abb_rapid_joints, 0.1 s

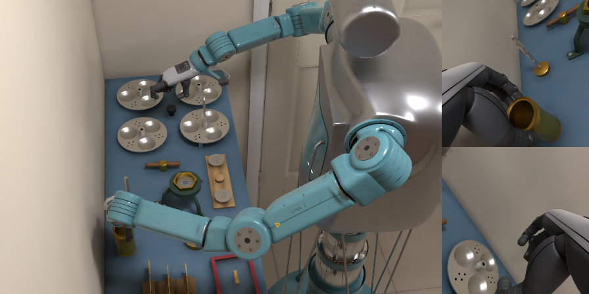R joints 18 56 -29 113 29 -44 22, 508 -301 152, 34 -4 -94, 88 35 31, 35, tips 16 12 111, 15 81 112, 6 43 74. L joints 54 12 -34 51 59 -66 -47, 596 119 92, 0 0 -100, -51 86 0, 49, tips 15 -13 125, 24 -77 126, 6 -76 126. Torso joints 418. Base. Camera 344 1093 1386, 0 -70 -72, -100 0 0
T_ROB_R: MoveAbsJ [18.3,56.1,-28.5,113.2,29.1,-44.0,22.3], vmax, fine, tool0;
T_ROB_R: g_MoveTo 35.4;
T_ROB_R: Set_thumb [15.7,12.0,110.7];
T_ROB_R: Set_index [15.4,81.4,111.6];
T_ROB_R: Set_middle [6.0,43.3,73.8];
T_ROB_L: MoveAbsJ [53.7,11.7,-34.1,51.3,58.7,-66.2,-46.9], vmax, fine, tool0;
T_ROB_L: g_MoveTo 48.6;
T_ROB_L: Set_thumb [15.3,-13.0,124.6];
T_ROB_L: Set_index [23.6,-76.8,125.7];
T_ROB_L: Set_middle [6.1,-76.5,125.7];
Set_torso [417.9];
Set_base [0.0,0.0,0.0];

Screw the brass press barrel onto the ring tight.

T_ROB_R: Set_thumb [15.9,12.0,110.7];
T_ROB_R: Set_index [15.4,81.4,111.7];
T_ROB_R: Set_middle [6.1,43.3,74.0];
T_ROB_L: g_MoveTo 30.6;
T_ROB_L: Set_thumb [16.2,-32.5,121.5];
T_ROB_L: Set_index [22.6,-68.7,124.6];
T_ROB_L: Set_middle [6.1,-68.3,123.6];
Set_base [0.1,0.0,0.0];
